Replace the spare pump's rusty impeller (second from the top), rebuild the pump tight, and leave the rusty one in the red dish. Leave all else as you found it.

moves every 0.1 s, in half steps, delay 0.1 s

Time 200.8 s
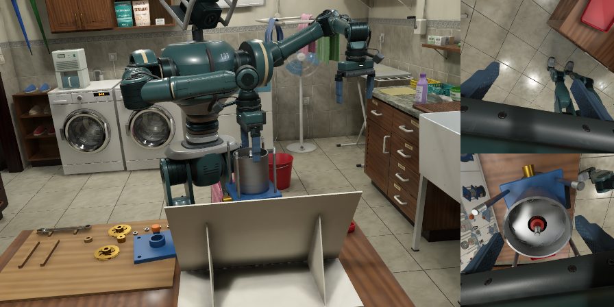C519 R510601526500600500479500598110e435551530 L601579588500600500408499461110e596518663

R500504500
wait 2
R500500500500500500460
R500500500500500500460
R500500500500500500460
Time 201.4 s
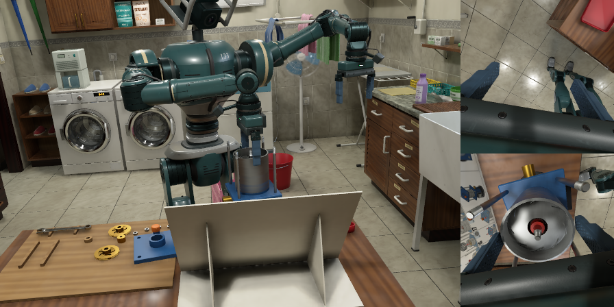C519 R510603526500600500479500598108e435552530 L601579588500600500408499461110e596518663

R500500500500500500460
R500500500500500500490
R500500500500500500490
R500500500500500500490
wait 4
R500486500
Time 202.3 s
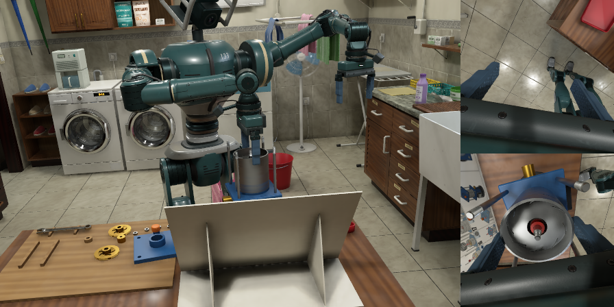C519 R510603526500600500479500598099e435552530 L601579588500600500408499461110e596518663

R500474500
R500466500
R500466500
R500466500
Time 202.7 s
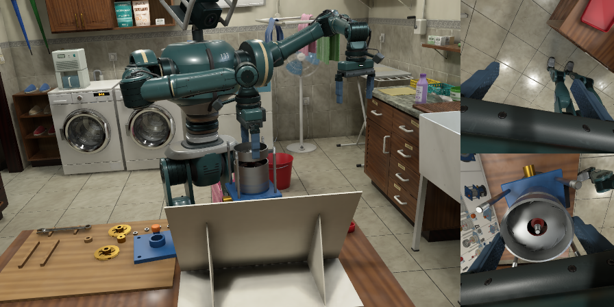C519 R510597526500600500479500598099e435550530 L601579588500600500408499461110e596518663

R500464500
R496454499
R487452496
R465466487
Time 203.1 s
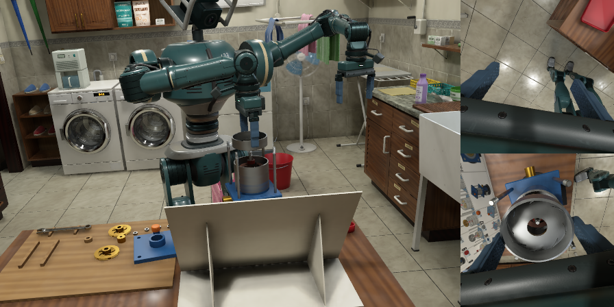C519 R509589526500600500479500598099e436545531 L601579588500600500408499461110e596518663

R441484476
R419492467
R405494461
R400496460
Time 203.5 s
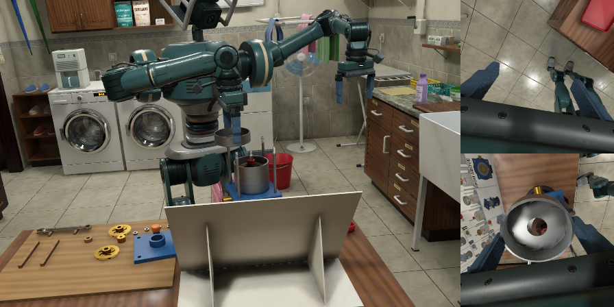C519 R495585521500600500479500598099e424544529 L601579588499600500408499461110e596519663

R399496459
R399496459
R397494460
R399494461
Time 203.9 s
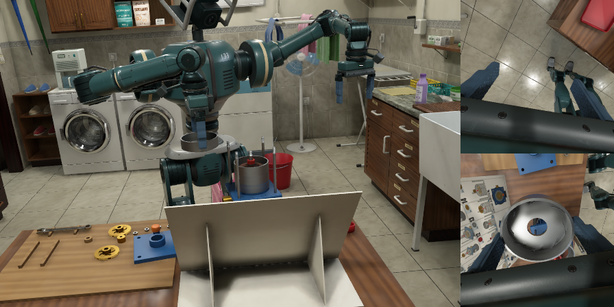C519 R473584512500600500479500598099e405545531 L601579588499600500408499461110e596519663

R400496460e423498527
R400502460e430498528
R399508459
R403524460
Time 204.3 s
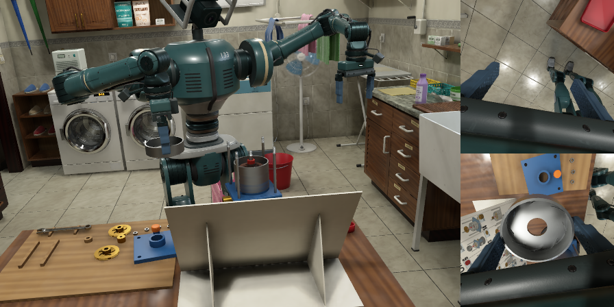C519 R451584503500600501479500598099e388545537 L601579588500600500408499461110e597518663

R409538463
R417556466
R424570467
R430578470
